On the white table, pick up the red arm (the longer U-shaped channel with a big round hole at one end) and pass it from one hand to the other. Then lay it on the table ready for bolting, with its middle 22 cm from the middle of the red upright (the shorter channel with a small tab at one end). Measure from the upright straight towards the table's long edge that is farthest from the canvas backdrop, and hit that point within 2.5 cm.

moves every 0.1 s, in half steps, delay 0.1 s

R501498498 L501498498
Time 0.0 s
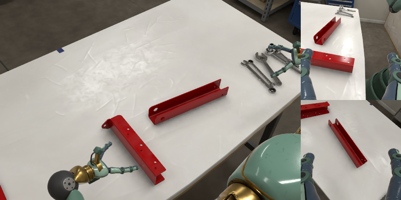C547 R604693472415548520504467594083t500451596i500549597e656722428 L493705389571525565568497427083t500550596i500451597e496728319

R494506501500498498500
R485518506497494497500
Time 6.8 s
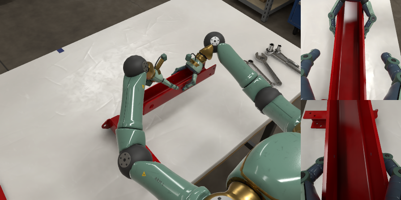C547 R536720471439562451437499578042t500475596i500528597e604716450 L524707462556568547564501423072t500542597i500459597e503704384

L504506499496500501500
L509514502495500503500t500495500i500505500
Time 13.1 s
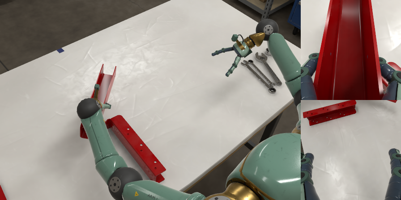C547 R568706481425561475467499595083t500450596i500549597e634713449 L472737463507565575598509484042t500525596i500472597e497714373

R501520496e493524506 Le495516503
R501524498e493528506 L501492496e492520502
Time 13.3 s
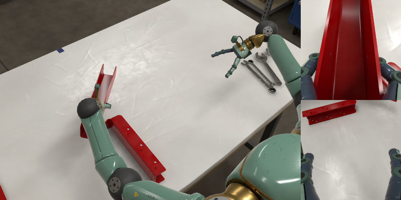C547 R568708481425561475467499595083t500450596i500549597e634714449 L472737463506565576598509484042t500525596i500472596e497715373

R501526498e493528506 Le490518502
R501530496e493534504 Le490520502
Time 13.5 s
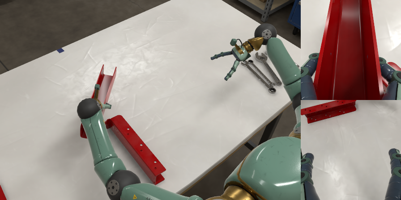C547 R568710481425561475467499594083t500450596i500549597e634718449 L472737463507565575598509484042t500525596i500472596e496718373

R501534496e493536504 Le491522504
R499538496e495540505 Le491524504
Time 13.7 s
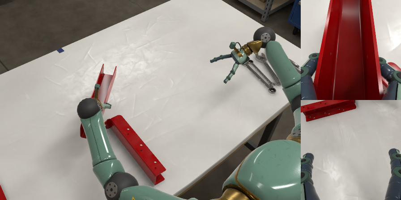C547 R568714481425561475467499595083t500450596i500549597e634721450 L472737463507565575598509484042t500525596i500472597e495720373

R500540498e495542505 Le489526507
R501540498e495544505 Le489526507
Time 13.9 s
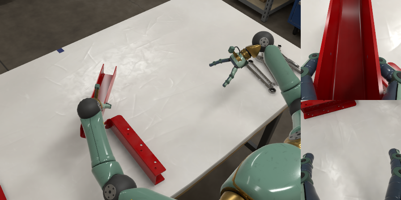C547 R568718481425562475467499595083t500450596i500549597e634726450 L472737463507565575598509484042t500525596i500472597e494723373

R501540496e495544505 Le489526507
R501542496e495546505 Le490526509
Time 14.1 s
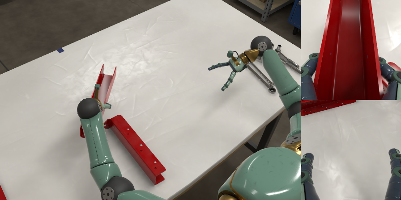C547 R568723481425562475467499595083t500450596i500549597e634730450 L472737463506565575598509484042t500525596i500472597e492726373

R501544496e495546505 Le490526511
R501542496e495546505 Le492526510
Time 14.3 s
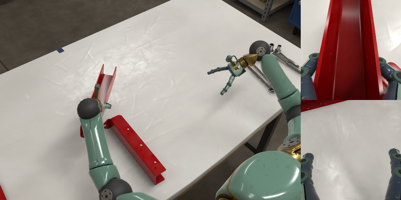C547 R568728481425562475467499595083t500450596i500549597e635735450 L472737463506565576598509484042t500525596i500472597e491729374

R501540496e495544505 Le492524510
R501540498e497542505 Le492522510
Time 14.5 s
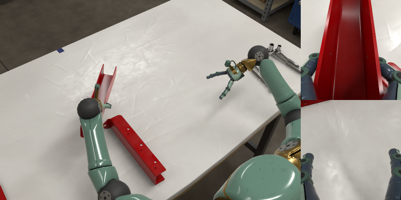C547 R568733481425562475467499594083t500450596i500549597e635740451 L472737463507565575598509484042t500525596i500472596e490732375

R501538498e497540505 Le492522510
R501536496e495538505 Le492520510
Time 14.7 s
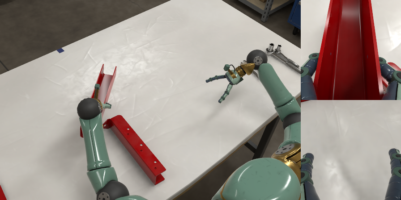C547 R568737481425561475467499595083t500450596i500549597e635745451 L472737463506565576598509484042t500525596i500472597e489735376

R499532496e495534505 L501494496e494518510
R501528496e497530505 Le496516509
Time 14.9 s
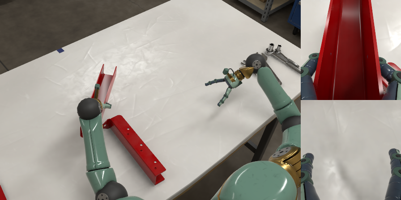C547 R568741481425562475467499595083t500450596i500549597e635749451 L472737463506565576598509484042t500525596i500472597e488737376

R501524496e497526505 Le496514509
R501522496e497522503
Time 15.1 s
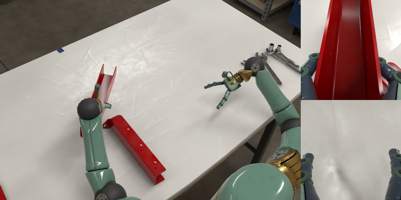C547 R568745481425561475467499595083t500450596i500549597e636754452 L472737463506565576598509484042t500525596i500472597e487740378

R501516496e495518503 L501496494e499508506
R501512496e495514503 Le499508504
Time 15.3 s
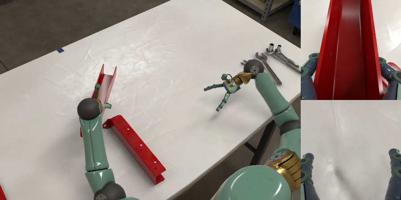C547 R568747481425562475467499595083t500450596i500549597e636755452 L472737463506565575598509484042t500525596i500472597e487740378

R501508498
hold
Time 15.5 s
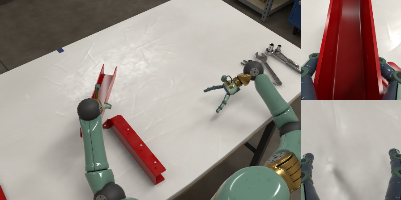C547 R568749481425561475467499594083t500450596i500549597e636756452 L472737463507565576598509484042t500525596i500472597e486741378

hold
hold
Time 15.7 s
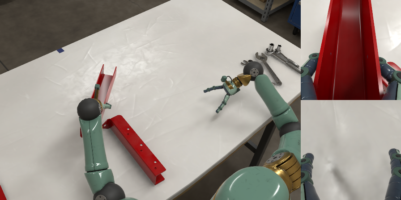C547 R568749481425561475467499594083t500450596i500549597e636756452 L472737463506565576598509484042t500525596i500472597e486741378

hold
hold
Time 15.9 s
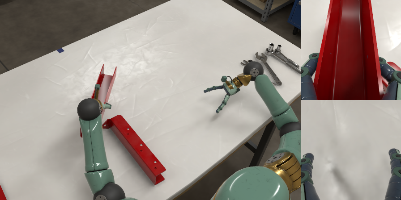C547 R568749481425561475467499595083t500450596i500549597e636756452 L472737463506565576598509484042t500525596i500472597e486741378

hold
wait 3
L491494504504500499500
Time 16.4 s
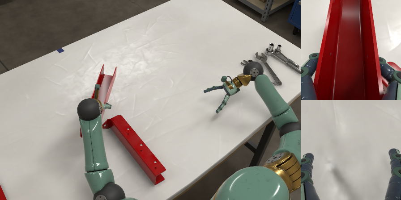C547 R568749481425561475467499595083t500450596i500549597e636756452 L472737463507565575598509484042t500525596i500472597e486741378

L482494512505500497500
L474502519505500497500
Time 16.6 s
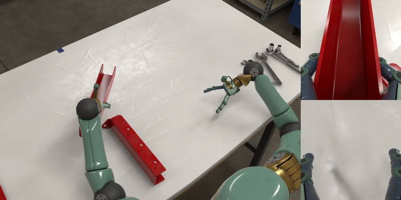C547 R568749481425561475467499595083t500450596i500549597e636757452 L470737464507565576598508484042t500525596i500472597e487741379

L470514522507502496500
L475534516
